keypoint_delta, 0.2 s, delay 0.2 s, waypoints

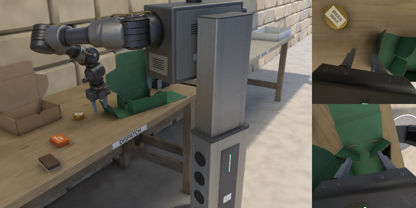R -24 563 1644, 0 100 0, 62 0 -79, 77. L -296 585 1426, -1 97 25, 78 -15 61, 49. Base. Camera 645, -1 37 93, 100 3 0

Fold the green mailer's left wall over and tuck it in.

R501510502498501502503499494 L498500500547462538549502539 B500500500
